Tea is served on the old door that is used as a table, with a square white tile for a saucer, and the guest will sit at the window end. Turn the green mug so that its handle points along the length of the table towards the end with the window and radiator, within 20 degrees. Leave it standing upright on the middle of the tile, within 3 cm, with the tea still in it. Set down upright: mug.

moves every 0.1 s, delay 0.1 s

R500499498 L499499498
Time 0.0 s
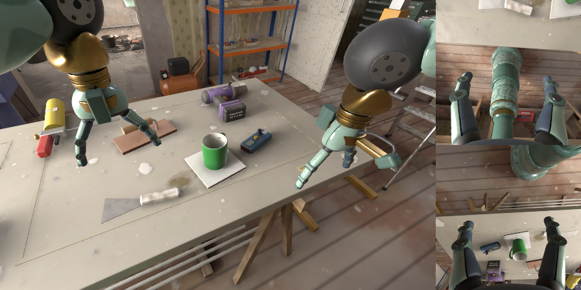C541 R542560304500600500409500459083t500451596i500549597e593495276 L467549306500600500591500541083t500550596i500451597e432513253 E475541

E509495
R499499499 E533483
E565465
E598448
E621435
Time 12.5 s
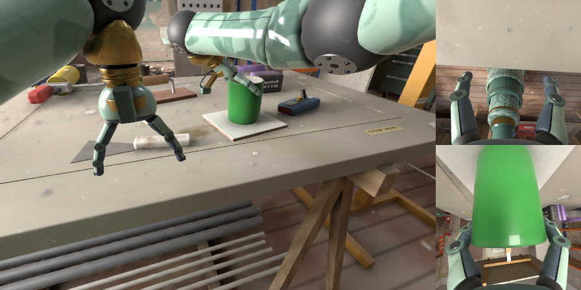C530 R517531369566564540449500586073t500457596i500541597e532499305 L476537306500600500596500529083t500550596i500451597e435516264 E482530

R500496498t500536497i500450488
R501493498t500536496i500450486
R500491498t500536495
R500492498
R500494498
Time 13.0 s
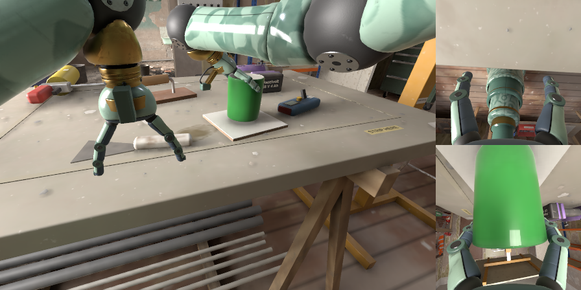C530 R517528369566564540449500586071t500459597i500541597e532499306 L476537306500600500596500529083t500550596i500451597e435516264 E482530

R500496498
hold
hold
hold
hold
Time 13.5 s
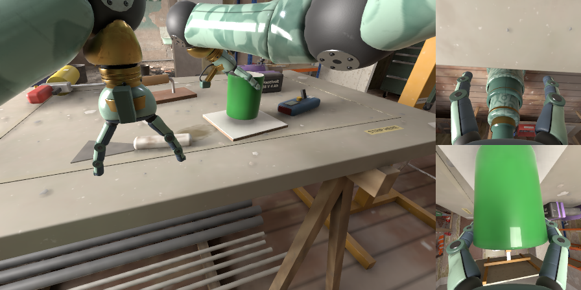C530 R517528369566564540449500586071t500460597i500541597e532498306 L476537306500600500596500529083t500550596i500451597e435516264 E482530

R500498499
hold
L500499499
hold
hold
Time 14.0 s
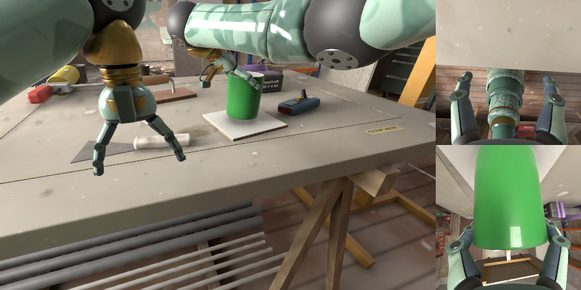C530 R517528369566564540449500586071t500460597i500542597e532498306 L476537306500600500596500529083t500550596i500451597e435516264 E482530

hold
R500498498500493500500
R501498498500485500500
R502498497500479500500
R502498497500475500500
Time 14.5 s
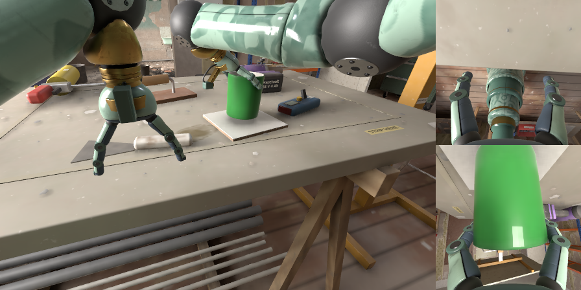C530 R517527369557564552433500574071t500460597i500542597e540501305 L476537306500600500596500529083t500550596i500451597e435516264 E482530

R502498497500474500500
R502498497500474500500
R501498497500473500500
R502498498500473500500e531495494
R502498498501474500500
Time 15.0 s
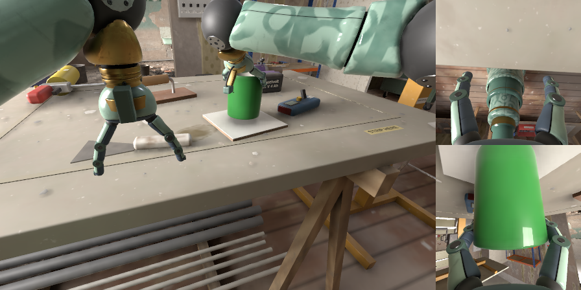C530 R517527369524564572405500532071t500460597i500542597e559501301 L476537306500600500596500529083t500550596i500451597e435516264 E482530

R502498498501474500500
R502498499500473500500
R502498499500473500500
R502499499500474500500
R502498499500474500500
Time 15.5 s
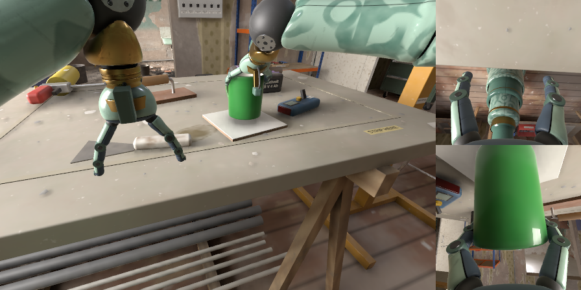C530 R518528369486564575402500482071t500460597i500542597e573497296 L476537306500600500596500529083t500550596i500451597e435516264 E482530

R501498500500473500500
R501498500500473500500
R501498500500473500500
R501498499501473499500
R502497500501474500500
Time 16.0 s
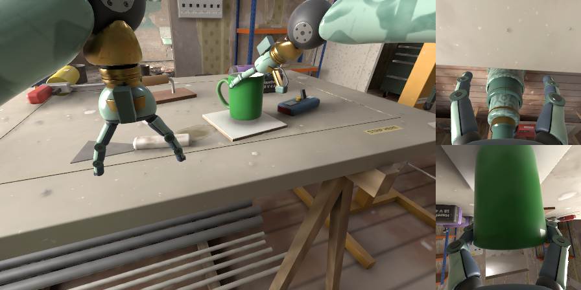C530 R518528369451565559423500436071t500460597i500542597e579491295 L476537306500600500596500529083t500550596i500451597e435516264 E482530

R501497500500474500500
R500498500500473500500
R500498499500472500500
R499498499501472500500
R499499499501474500500
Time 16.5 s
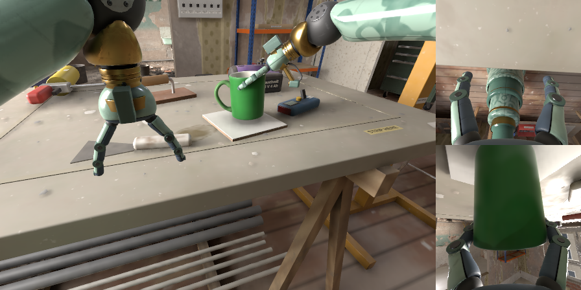C530 R519528370429565528464500407071t500460597i500542597e573493299 L476537306500600500596500529083t500550596i500451597e435516264 E482530

R499501499500480501500
R499502499500487501500t500534496i500448486
R500503498501494500500
R500504498t500526499i500458494
R499503498t500509501i500485502
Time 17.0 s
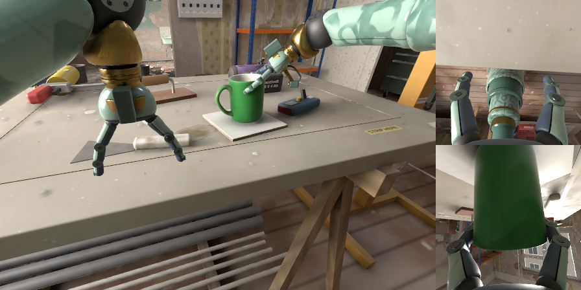C530 R519530370424564513484501401071t500460597i500542597e565494302 L476537306500600500596500529083t500550596i500451597e435516264 E482530

R499501498t500499500i500501500
Rt500497500i500503500
R499500498t500495500i500504500
Rt500491499i500506500
Rt500492499
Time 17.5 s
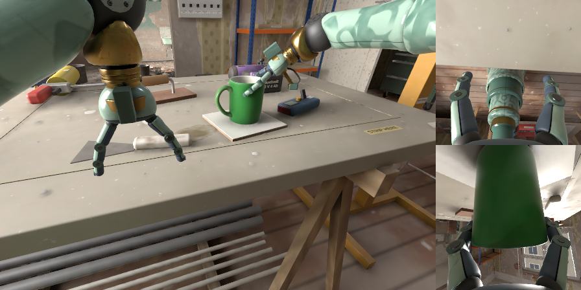C530 R518531370424564513484500401083t500453596i500547597e564494303 L476537306500600500596500529083t500550596i500451597e435516264 E482530

Rt500496500i500502500
Rt500500501
R502497497t500502501
R507492497
R514485496499500498500
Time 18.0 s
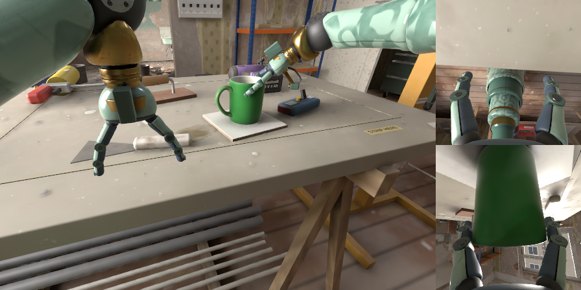C530 R520530370424564513484501401083t500450596i500549597e566494302 L476537306500600500596500529083t500550596i500451597e435516264 E482530

R524478494499500494500
R530474493499499490500
R533473493498500488500e516477498
R533474494498500486500
R532477494498500485500
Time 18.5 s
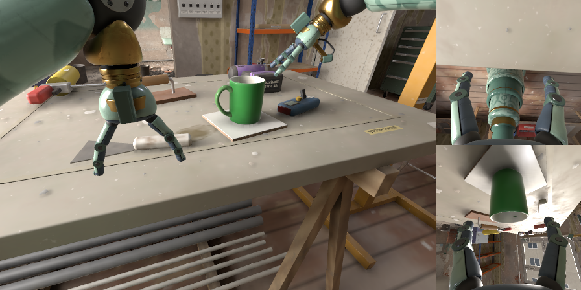C530 R536517367438578510484500401083t500450596i500549597e575483300 L476537306500600500596500529083t500550596i500451597e435516265 E482530

R526482494498500487500
R518488495499500490500
R510493497500500494500
R504496498500500497500
R500498498
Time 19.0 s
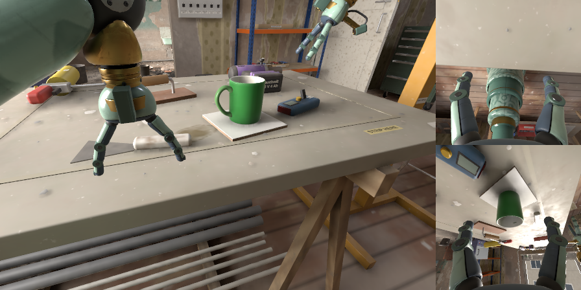C530 R546512365451587508484500401083t500450596i500549597e577479299 L476537306500600500596500529083t500550596i500451597e435516265 E482530

hold
hold
hold
hold
R498499498
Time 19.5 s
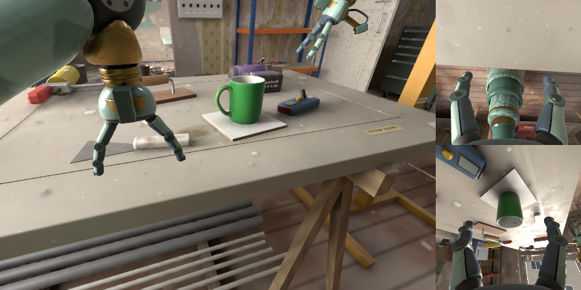C530 R546512365451587508484500401083t500450596i500549597e577479299 L476537306500600500596500529083t500550596i500451597e435516264 E482530

hold
R498499499
hold
hold
hold
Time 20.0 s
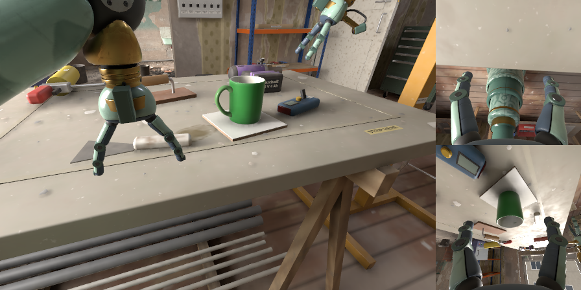C530 R545512366451587508484500401083t500450596i500549597e577479299 L476537306500600500596500529083t500550596i500451597e435516264 E482530

hold
hold
hold
hold
hold
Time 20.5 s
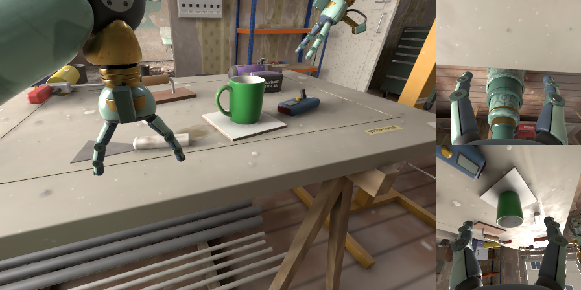C530 R545512366451587508484500401083t500450596i500549597e577479299 L476537306500600500596500529083t500550596i500451597e435516264 E482530

hold
hold
hold
hold
hold
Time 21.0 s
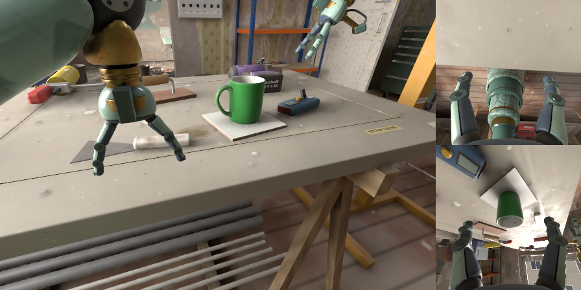C530 R545512366451587508484500401083t500450596i500549597e577479299 L476537306500600500596500529083t500550596i500451597e435516264 E482530

hold
hold
hold
hold
hold
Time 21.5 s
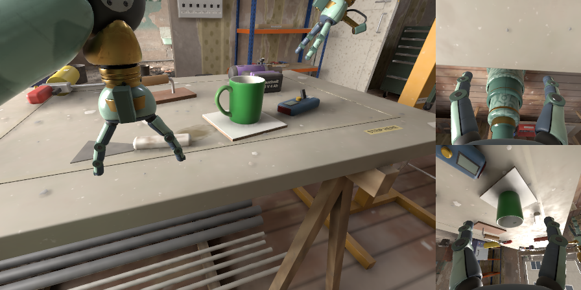C530 R545512366451587508484500401083t500450596i500549597e577479299 L476537306500600500596500529083t500550596i500451597e435516264 E482530

done
